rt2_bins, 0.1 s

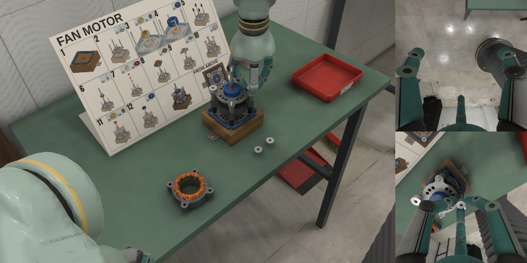R 532 -286 126, 0 0 -100, -99 16 0, 17, tips 0 -17 146, 13 9 146, -15 8 146. L 539 290 231, 0 0 -100, 0 -100 0, 142, tips 0 82 147, 71 -41 147, -71 -41 147. Base. Camera 377 362 676, 29 -63 -72, -93 -35 -7

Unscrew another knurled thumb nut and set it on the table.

0 128 128 128 128 128 85 224 128 128 128 128 128 128 128 128 128 128 128 128 128 128 128 0 128 128 128 128 128 128 128 128 128 128 128 128
